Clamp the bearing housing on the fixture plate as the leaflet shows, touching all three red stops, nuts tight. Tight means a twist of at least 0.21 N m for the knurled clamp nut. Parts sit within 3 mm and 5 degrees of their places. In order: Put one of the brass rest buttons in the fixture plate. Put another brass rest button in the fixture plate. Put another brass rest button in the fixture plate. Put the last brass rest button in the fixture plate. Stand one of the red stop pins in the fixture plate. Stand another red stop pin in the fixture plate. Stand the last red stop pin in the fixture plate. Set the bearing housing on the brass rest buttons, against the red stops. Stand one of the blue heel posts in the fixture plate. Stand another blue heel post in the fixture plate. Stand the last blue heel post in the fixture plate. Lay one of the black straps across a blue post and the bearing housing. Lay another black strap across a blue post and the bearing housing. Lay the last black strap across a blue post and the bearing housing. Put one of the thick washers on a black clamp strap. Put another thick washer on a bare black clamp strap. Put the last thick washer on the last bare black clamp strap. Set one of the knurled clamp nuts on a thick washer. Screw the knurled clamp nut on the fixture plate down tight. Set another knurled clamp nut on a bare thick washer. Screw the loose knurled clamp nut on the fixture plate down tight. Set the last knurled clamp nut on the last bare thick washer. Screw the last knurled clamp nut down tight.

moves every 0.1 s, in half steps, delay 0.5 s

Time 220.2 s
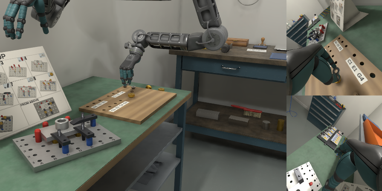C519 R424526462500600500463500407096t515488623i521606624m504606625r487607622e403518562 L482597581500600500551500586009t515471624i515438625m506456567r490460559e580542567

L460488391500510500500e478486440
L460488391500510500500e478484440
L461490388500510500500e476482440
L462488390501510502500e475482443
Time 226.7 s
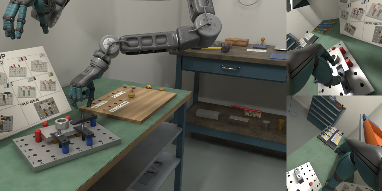C519 R424526462500600500463500407096t515488623i521606624m504606625r487607622e403518562 L450590494497600498576503564021t515478624i516428625m506457574r490460566e560531523

L536502608500490500500e525516551
L535504606500492500500e524514553
L534504609501492498500e521514558
L534502609501490498500e517512560
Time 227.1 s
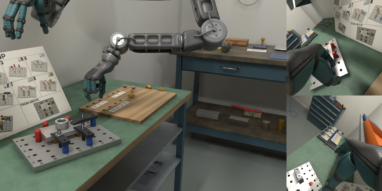C519 R424526462500600500463500407096t515488623i521606624m504606625r487607622e403518562 L457590516497600498572503570021t515478624i516428625m506457574r490460566e568536533

L536502608500490500500e517510560
L535502606500492500500e517506560
L537502606501492498500e516506562
L536500608501490498500e512504563
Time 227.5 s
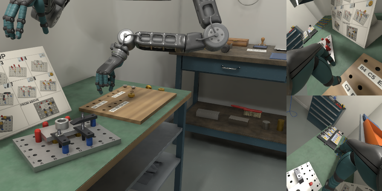C519 R424526462500600500463500407096t515488623i521606624m504606625r487607622e403518561 L465591538498600498566503575021t515478624i516428625m506457574r490460566e574540544

L536500608500490500500e510502562
L536500608500490500500e510498562
L537502606500492500500e508498562
L536502608501492498500e505496561
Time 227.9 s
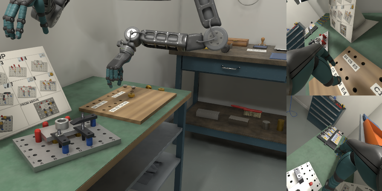C519 R424526462500600500463500407096t515488623i521606624m504606625r487607622e403518561 L473591560498600499561502579021t515478624i516428625m506457574r490460566e578541557

L536502608501490498500e503494562
L534504605500490500500e501492560
L532522589500492500500
L526538567500494500500
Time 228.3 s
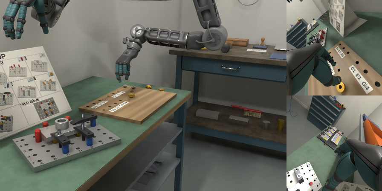C519 R424526462500600500463500407096t515488623i521606624m504606625r487607622e403518562 L480591583499600499554501584021t515478624i516428625m506457574r490460566e580542570

L513546538502496499500
L504540513
L499526498
L499510498500500500500
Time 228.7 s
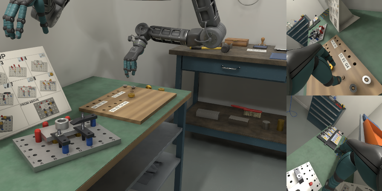C519 R423526462500600500463500407096t515488623i521606624m504606625r487607622e403518561 L488591605500600500548500588021t515478624i516428625m506457574r490460566e581541583

hold
hold
L498508494
L497520490
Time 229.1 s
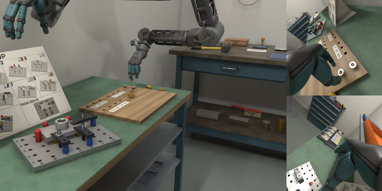C519 R424526462500600500463500407096t515488623i521606624m504606625r487607622e403518561 L491599615500600500545500589021t515478624i516428625m506457574r490460566e580540588

L497532488
L497534490t500495500i500504500
L498530494
L498520499i500504500e491504492
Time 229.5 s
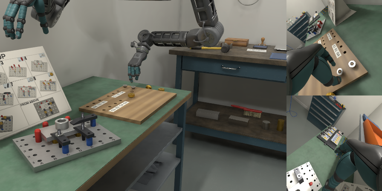C519 R424526462500600500463500407096t515488623i521606624m504606625r487607622e403518561 L491601614500600500545500589021t515478624i516428625m506457574r490460566e580540588

L498510501t499496500i499505500
hold
Lt500496500i500505500
Lt500496500i500506500
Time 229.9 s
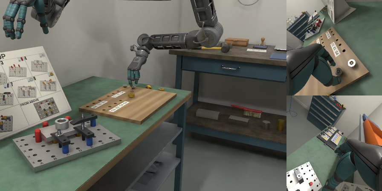C519 R424526462500600500463500407096t515488623i521606624m504606625r487607622e403518562 L490606612500600500545500589020t515478624i516429625m506457574r490460566e579541587

Lt500499499i500503499
Lt501495498i501506498m500500499r500500499
L499498498t501490497i502510497m500500497r500500497
L498486492
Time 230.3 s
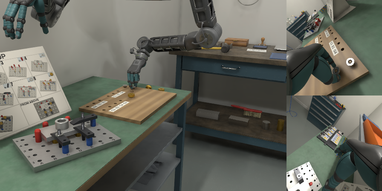C519 R423526462500600500463500407096t515488623i521606624m504606625r487607622e403518562 L490609612500600500545500589012t515472624i515434626m506457574r490460566e578541586

L494472481500502500500t501490498m500500497r500500497
L488472451500506500500t500494499i500504499m500500497r500500497
L480480423500508500500t500501501i500499501m500500497
L475486401500510500500t499503502i499498502m500500504r500500504e507504440
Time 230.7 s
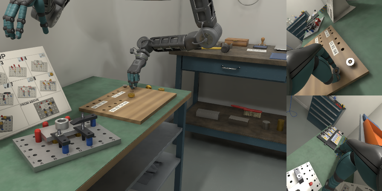C519 R424526462500600500463500407096t515488623i521606624m504606625r487607622e403518562 L490609612500600500545500589010t515472624i515436625m506457574r490460566e578541586

L477490415500508500500t499501502e503504445
L487496454t500499501i500502501
L497500490t500496500i500504500
Lt500495500i500505500
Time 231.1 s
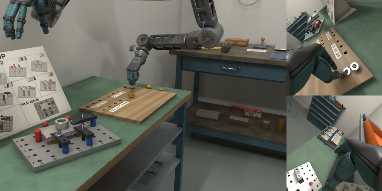C519 R424526462500600500463500407096t515488623i521606624m504606625r487607622e403518562 L489605608500600500547500588000t516463622i517445623m507456570r490459562e579541584

Li501505500
Lt500497500
L500500500t500501501i500498501
Lt499514503i498484503
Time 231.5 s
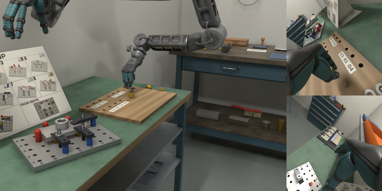C519 R423526461500600500463500407096t515488623i521606624m504606625r487607622e403518562 L484603592500600500552500586000t515465624i516443626m507457574r490460565e581542574

Lt500527503i498464502
Lt501538500i499455498
Lt501536497
Lt500527495
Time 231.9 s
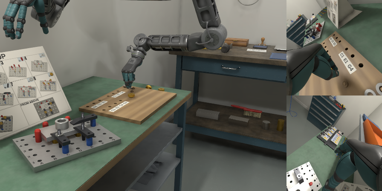C519 R424526462500600500463500407096t515488623i521606624m504606625r487607622e403518562 L485603592500600500552500586000t515461624i517448626m507456574r490459566e581542574

Li500489497
hold
hold
hold
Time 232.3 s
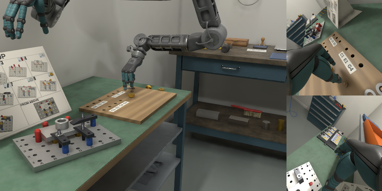C519 R424526462500600500463500407096t515488623i521606624m504606625r487607622e403518562 L485603592500600500552500586034t515485628i515415628m507456574r490459566e581542574

L499500502t500499501i500501501
L501498516t500484501i500512502
L501498533500498500500t500483498i500511501
L502496558500494500500t500486497i500514496
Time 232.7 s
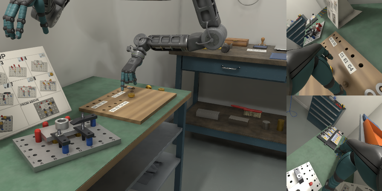C519 R424526462500600500463500407096t515488623i521606624m504606625r487607622e403518562 L485603592500600500552500586069t515511623i515397625m507456574r490459566e581542574

L503496574500494500500t500491491i500511490
L501494581500494500500t501489485i501514483
L503496574500494500500t501489486i501511486e478500546
L502496558500494500500t501489491i501510492e481500535
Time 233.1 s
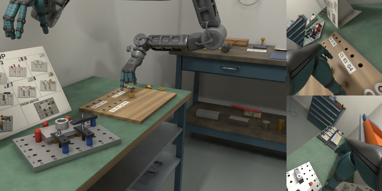C519 R424526462500600500463500407096t515488623i521606624m504606625r487607622e403518562 L484603593500600500552500586066t515508624i515399625m507456574r490459566e580542575

L501498539t499498499i499500500
L502498520t500497499i500503500
Lt500499499i500502499
Lt501496498i501506497m500500498r500500498
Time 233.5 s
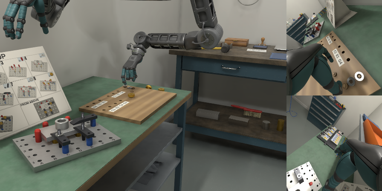C519 R424526462500600500463500407096t515488623i521606624m504606625r487607622e403518561 L485602609500600500548500588033t516487612i516421612m507456574r490459566e576542587

Lt500501499i500501499m499500500r500500501
L500502500t501499500m500500501r500500501
L499510498t500500501i500501500m500500501r500500501
L498522494t500497500i500504500m500500498r500500497
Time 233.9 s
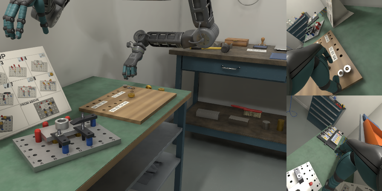C519 R424526462500600500463500407096t515488623i521606624m504606625r487607622e403518562 L485601616500600500546500589026t516481608i516425609m507456574r490459566e575542590

L497532490t500499500i500499501m500500501r500501500
L497538490500498500500t500501500m500500501r500500501
L500540492t500501500
L500538494i500499500
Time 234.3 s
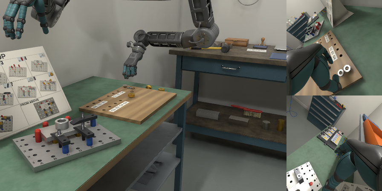C519 R424526462500600500463500407096t515488623i521606624m504606625r487607622e403518562 L485601616500600500546500589022t516480606i517428607m506456574r490460566e575542590

L499530496
L499520498
hold
hold
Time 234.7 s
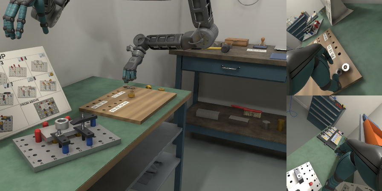C519 R424526462500600500463500407096t515488623i521606624m504606625r487607622e403518562 L485608614500600500545500589021t516478606i517428608m506456574r490460566e573542589

L500500500
hold
hold
hold
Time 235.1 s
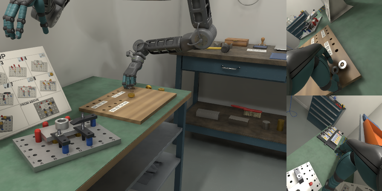C519 R423526462500600500463500407096t515488623i521606624m504606625r487607622e403518562 L485614614500600500545500589021t516479606i517427608m506456575r490460566e572543589

L500502500
hold
L500504500
hold
L500502500
L500502500
L500504500
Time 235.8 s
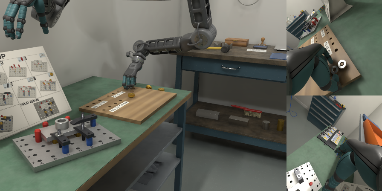C519 R424526462500600500463500407096t515488623i521606624m504606625r487607622e403518562 L485614614500600500545500589021t516479606i517427608m506456575r490460566e572543589

hold
hold
Lt501495500i500504501
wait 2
L502502501t500498500i500504501
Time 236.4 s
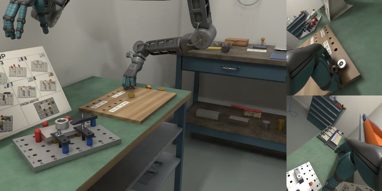C519 R424526462500600500463500407096t515488623i521606624m504606625r487607622e403518562 L485615614500600500545500589021t516479606i517428607m506456575r490460566e572543589

Li500505500
Lt500498500
Lt500497500i500505500
Li500504501
Lt500499500i500500501
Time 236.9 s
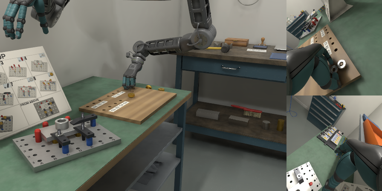C519 R423526462500600500463500407096t515488623i521606624m504606625r487607622e403518562 L484615613500600500545500589015t517474606i517431607m506456574r490460566e572543589

Lt500499499i500501499m500500499r500500499
Lt500498498i500502498m500500497r500500497
hold
Lt501497499i501504499m500500497r500500497
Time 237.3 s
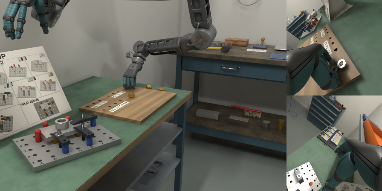C519 R424526462500600500463500407096t515488623i521606624m504606625r487607622e403518562 L485615614500600500545500589010t517472606i518436607m506456574r490460566e572543589

Lm500500497r500500497
Lm500500497r500500497
L500500500m500500497r500500497
L500494500t499498499m500500497r500500497
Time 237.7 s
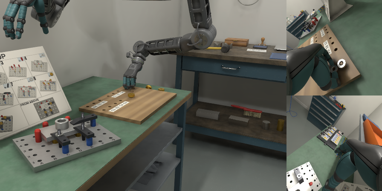C519 R424526462500600500463500407096t515488623i521606624m504606625r487607622e403518562 L485615614500600500545500589010t517471606i518436607m506456573r490459565e572543589

L500486500
L500482500t499497499i500505499m500500497r500499498
L498482501
L498488501
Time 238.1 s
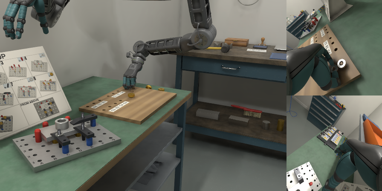C519 R424526462500600500463500407096t515488623i521606624m504606625r487607622e403518562 L485615614500600500545500589009t518470606i518436607m506456569r490459561e572543589

hold
hold
hold
L500482500
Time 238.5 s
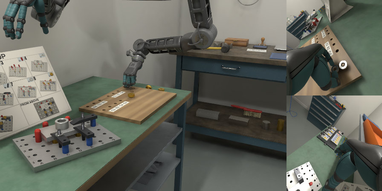C519 R424526462500600500463500407096t515488623i521606624m504606625r487607622e403518562 L485612614500600500545500589008t517470606i518437608m506456566r490459558e573543589

L499462496
L493448477
L483446449
L475462420e503508462
L470480403e496510451
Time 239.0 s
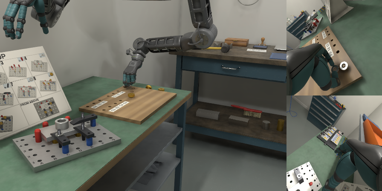C519 R424526462500600500463500407096t515488623i521606624m504606625r487607622e403518562 L485611614500600500545500589008t517470607i518438608m506456565r490458558e573542589

L467488393e493510448
L469490392e494506450
L469492394e492506450
L469490394e489506453
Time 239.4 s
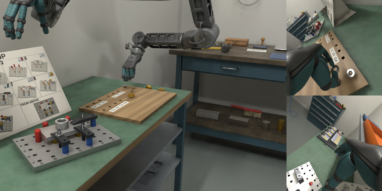C519 R424526462500600500463500407096t515488623i521606624m504606625r487607622e403518562 L483601609500600501545500589008t517470607i518438608m506456565r490458558e576542588

L469490394e486506452
L469490394e484504453
L469490392e482502451
L469490392e480500452
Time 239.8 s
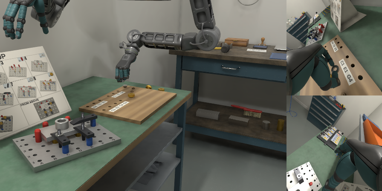C519 R424526462500600500463500407096t515488623i521606624m504606625r487607622e403518562 L477598587500600500545500589008t517470607i518438608m506456565r490458558e575544577

L469490394e477500450
L469488394e475498451
L469490394e473498451
L469490394e472496452
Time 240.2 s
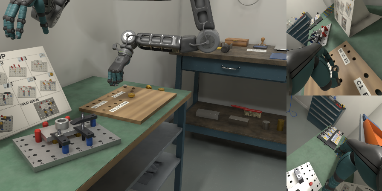C519 R424526462500600500463500407096t515488623i521606624m504606625r487607622e403518562 L470596563500600500546500589008t517470607i518438608m506456565r490458558e571545565

L469490394e470494453
L469488394498498501500e468492453
L471490394e465490452
L471490394i501505497m500499500r500499500
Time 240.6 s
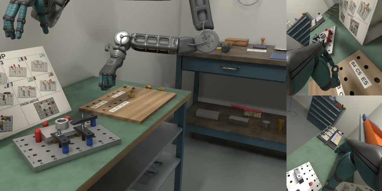C519 R424526462500600500463500407096t515488623i521606624m504606625r487607622e403518562 L464594544500600500546500589008t517470607i518438608m506456565r490458558e568545557

L471488394
L471492398
L474512412
L481532433
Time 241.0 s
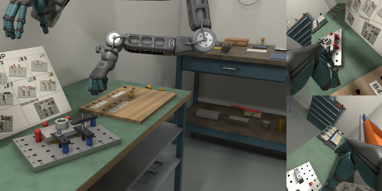C519 R424526462500600500463500407096t515488623i521606624m504606625r487607622e403518562 L458592521500600500546500589008t517470607i518438608m506456565r490458558e561544547

L491542463
L499538488e493498496
L502524501500500500500
hold
